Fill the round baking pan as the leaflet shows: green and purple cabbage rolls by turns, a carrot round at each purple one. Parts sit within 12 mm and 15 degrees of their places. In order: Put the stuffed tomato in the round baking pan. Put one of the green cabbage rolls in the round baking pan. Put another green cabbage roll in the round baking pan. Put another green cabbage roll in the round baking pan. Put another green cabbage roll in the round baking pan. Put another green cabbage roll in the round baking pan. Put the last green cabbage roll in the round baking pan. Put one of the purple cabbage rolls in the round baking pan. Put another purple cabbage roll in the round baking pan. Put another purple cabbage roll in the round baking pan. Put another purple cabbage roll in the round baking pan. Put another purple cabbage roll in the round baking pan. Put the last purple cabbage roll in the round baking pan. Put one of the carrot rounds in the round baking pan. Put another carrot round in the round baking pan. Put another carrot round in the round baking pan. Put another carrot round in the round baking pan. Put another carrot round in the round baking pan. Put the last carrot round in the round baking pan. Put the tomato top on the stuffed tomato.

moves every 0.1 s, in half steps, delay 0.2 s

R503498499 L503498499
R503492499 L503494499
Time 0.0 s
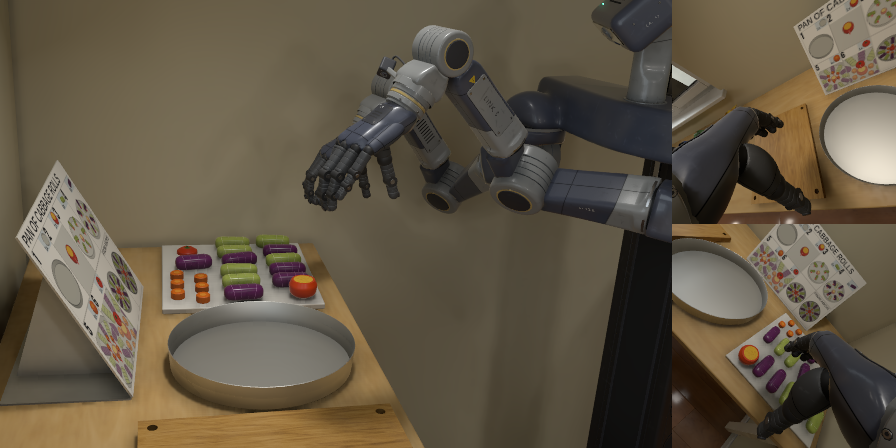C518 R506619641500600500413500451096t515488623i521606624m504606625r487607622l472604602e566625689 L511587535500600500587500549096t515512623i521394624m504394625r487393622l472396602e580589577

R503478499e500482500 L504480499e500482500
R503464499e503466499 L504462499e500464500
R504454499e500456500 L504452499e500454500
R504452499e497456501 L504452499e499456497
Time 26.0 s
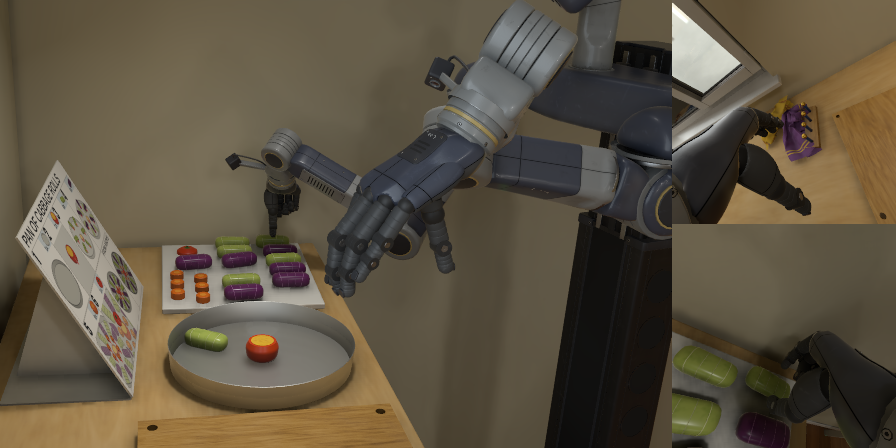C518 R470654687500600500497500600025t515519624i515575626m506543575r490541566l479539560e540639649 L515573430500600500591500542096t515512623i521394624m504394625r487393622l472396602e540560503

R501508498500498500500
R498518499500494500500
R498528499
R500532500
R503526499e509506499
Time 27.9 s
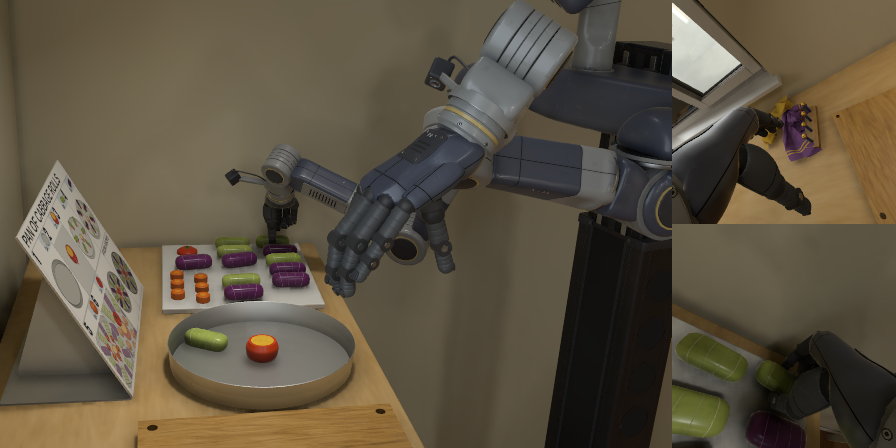C518 R469662687500600500494500600016t515525624i515569626m506543573r490541565l479539559e543641647 L515573430500600500591500542096t515512623i521394624m504394625r487393622l472396602e540560503

R503494499t500512497i501488497m500500497r500500497
R503484499m500500497r500500497l501500498
R503466499500498500500t501510498m500500497r500500497l500500498
R503446497t501510498m500500497l500500498
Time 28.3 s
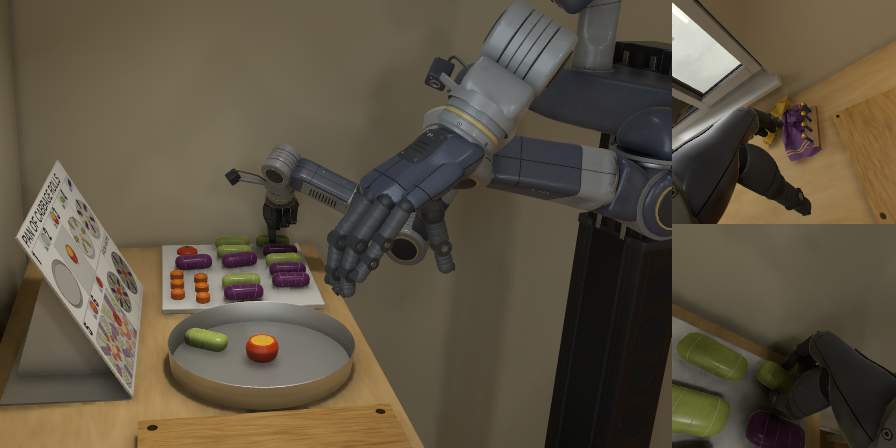C518 R469661687500600500494500600013t515527624i515566625m507543569r490541561l479539556e542641647 L515573430500600500591500542096t515512623i521394624m504394625r487393622l472396602e540560503

R503436484500494500500m500500497r500501497l500500498
R503440467500486500500
R502456446500478500500m500500497r500501498l500501498
R502474425500470500500e508506490
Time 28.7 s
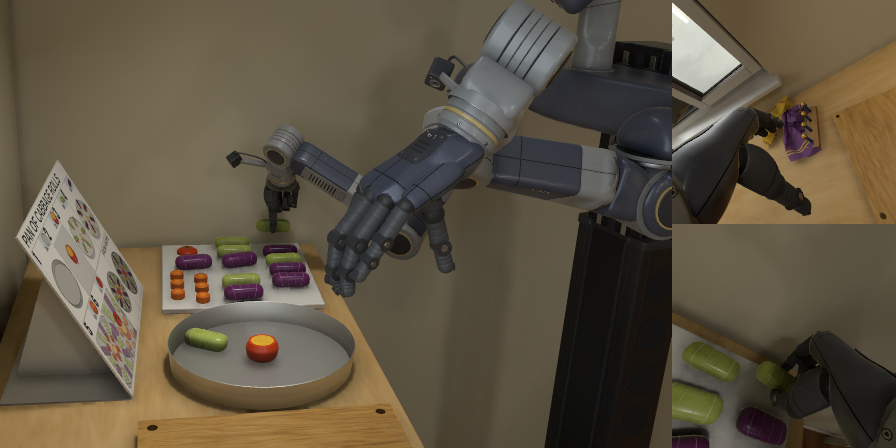C518 R469648684500600500489500599012t515528624i515566625m507544566r490541558l479539553e539638649 L515573430500600500591500542096t515512623i521394624m504394625r487393622l472396602e540560503

R503488404500460500500m500501498r499501498e517514482
R504496389500452500500e520520473
R503498379500444500500m500501499r499501499l500501499e520522471
R502498376500436500500e520518473
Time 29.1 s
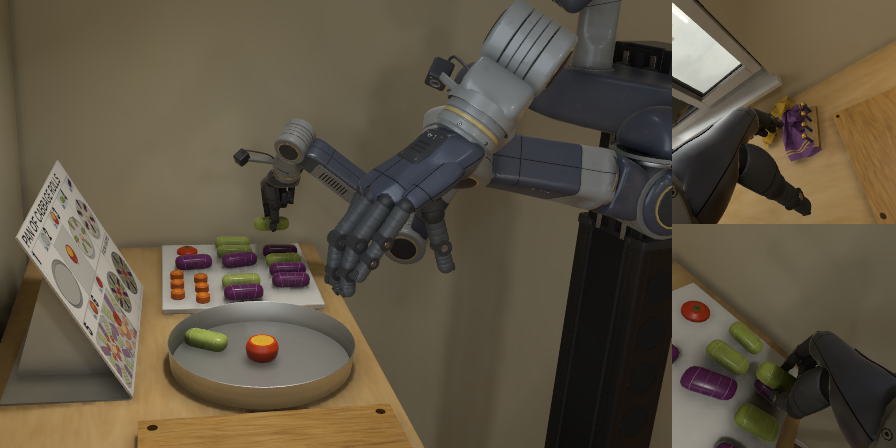C518 R470645663500600500460500592012t515528624i515566625m507544563r490542556l478540552e543642645 L515573430500600500591500542096t515512623i521394624m504394625r487393622l472396602e540560503

R503500374498434499500e517514476
R503498374498434499500
R502498376500432500500
R502500376500432500500
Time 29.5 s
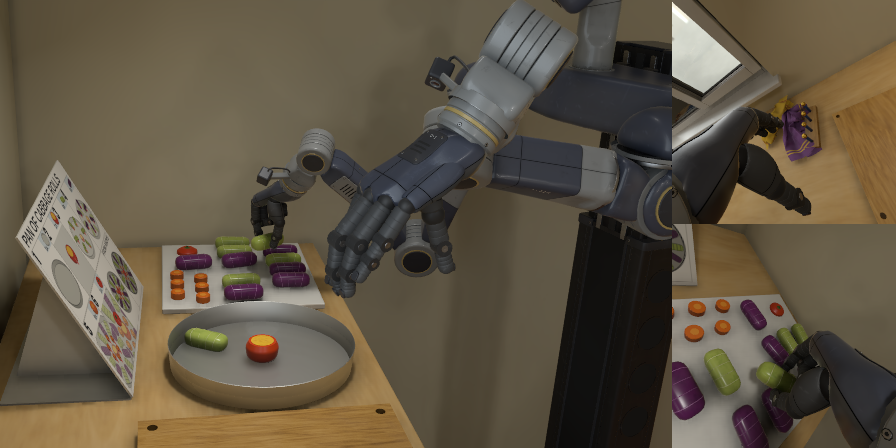C518 R470645632500600500417500556012t515528624i515566625m507545563r490542556l478541551e547645640 L515573430500600500591500542096t515512623i521394624m504394625r487393622l472396602e540560503

R502498376498436499500e489500496
R502498376498440499500e477494499
R503500385497446501500e472492497
R503502398498454499500e470492496
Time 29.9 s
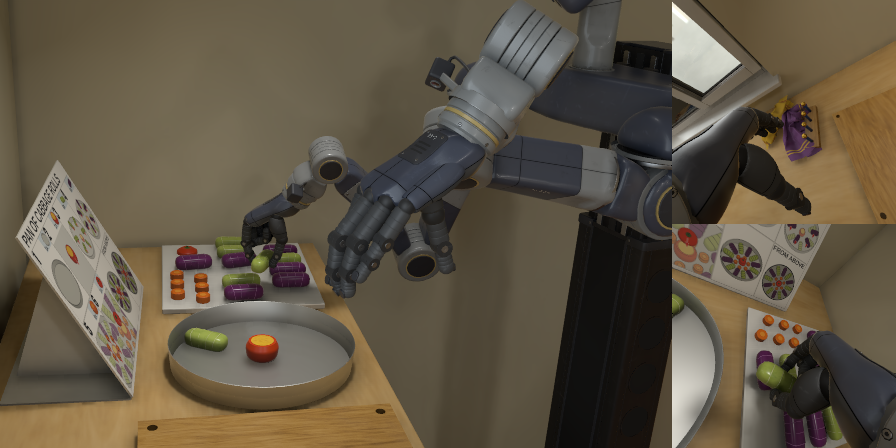C518 R470645607500600501401500515012t515528624i515566625m507545563r490542556l478541551e544645637 L515573430500600500591500542096t515512623i521394624m504394625r487393622l472396602e540560503

R501512416500464500500e479494493
R501528435499474502500e499502491
R502544456497482501500
R501556477498490499500
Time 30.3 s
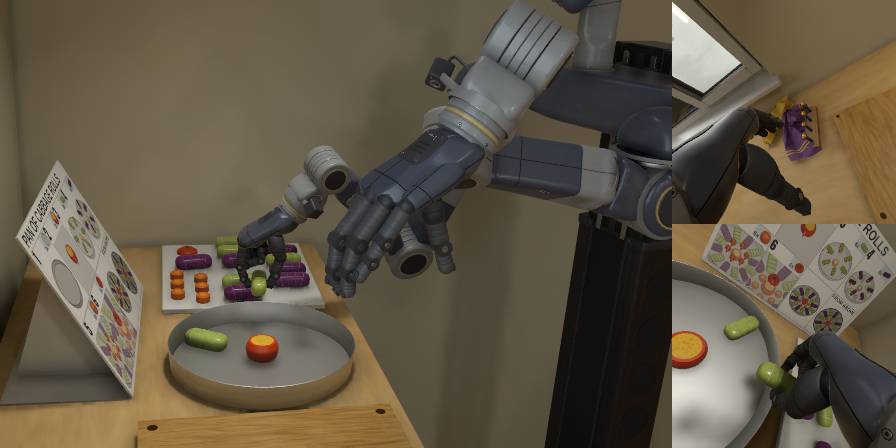C518 R471648588500600501401500486012t515528624i515566625m507545563r490542556l478541551e541644636 L515573430500600500591500542096t515512623i521394624m504394625r487393622l472396602e540560503

R501556492
R503548499
R502536501499500502500
R501522503
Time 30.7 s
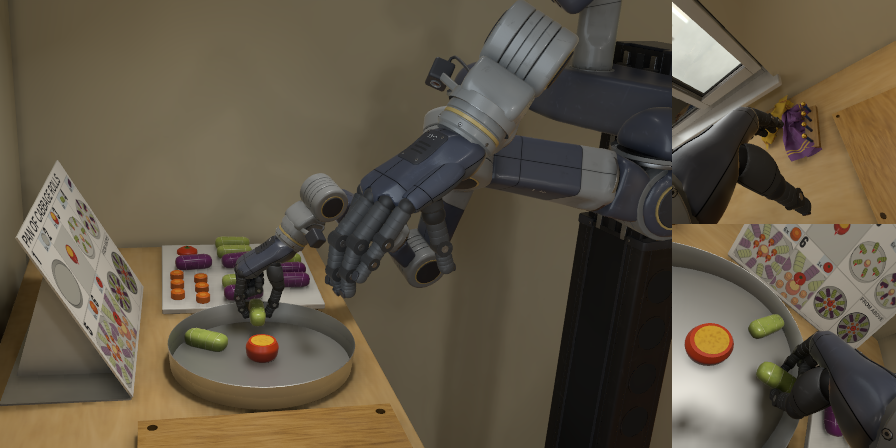C518 R471660584501600500402501482012t515528624i515566625m507545563r490542556l478541551e549648632 L515573430500600500591500542096t515512623i521394624m504394625r487393622l472396602e540560503

R501512503
R502504501
hold
hold
